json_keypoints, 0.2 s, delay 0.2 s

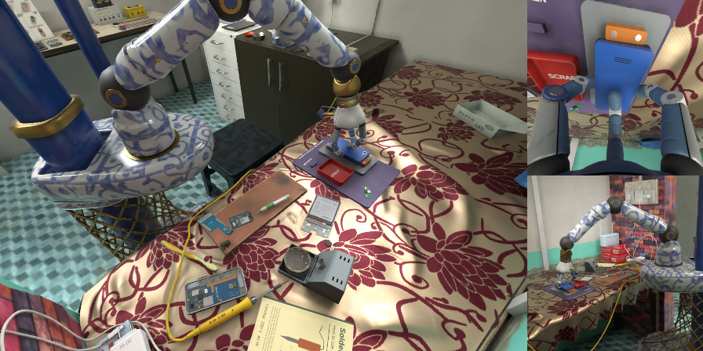R 665 -16 49, 19 -18 -96, 94 31 13, 35, tips 0 -37 147, 21 28 145, 5 -3 131. Base. Camera 385 -590 541, 0 71 -71, 100 -6 -6
{"arm": {"points": [642.2, 5.8, 164.9, 639.3, -24.2, 45.4, 691.6, -7.2, 52.8], "thumb": [0.0, -36.5, 147.2], "index": [21.2, 27.6, 144.7], "middle": [5.0, -2.9, 131.1]}, "base": [0.0, 0.0, 0.000]}

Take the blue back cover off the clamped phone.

{"arm": {"points": [642.5, 5.0, 187.5, 646.6, -22.1, 68.9, 685.7, -9.8, 74.7], "thumb": [0.0, -1.4, 130.5], "index": [-2.2, -13.9, 123.3], "middle": [1.6, -0.8, 133.0]}, "base": [0.2, 0.0, 0.000]}
